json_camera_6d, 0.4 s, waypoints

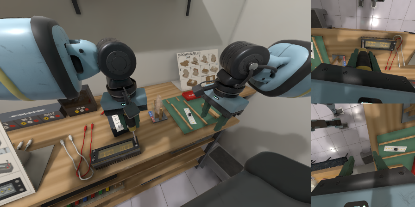R 196 61 369, 0 78 63, -35 -59 73, 55. L -80 69 344, 1 77 63, -98 14 -15, 29. Base. Head -21 39. Camera 472, 0 -77 -63
{"right": {"position": [0.196, 0.061, 0.369], "rotation": [-0.935, 0.221, -0.278, -0.355, -0.589, 0.726], "gripper": 0.055}, "left": {"position": [-0.080, 0.069, 0.344], "rotation": [0.205, 0.619, -0.758, -0.979, 0.137, -0.153], "gripper": 0.029}, "base": [0.000, 0.000, 0.000], "head": [-0.368, 0.684]}

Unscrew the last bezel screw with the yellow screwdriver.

{"right": {"position": [0.196, 0.062, 0.369], "rotation": [-0.935, 0.221, -0.278, -0.355, -0.589, 0.726], "gripper": 0.055}, "left": {"position": [-0.082, 0.068, 0.345], "rotation": [-0.685, 0.469, -0.557, -0.728, -0.429, 0.534], "gripper": 0.000}, "base": [0.000, 0.000, 0.000], "head": [-0.369, 0.684]}
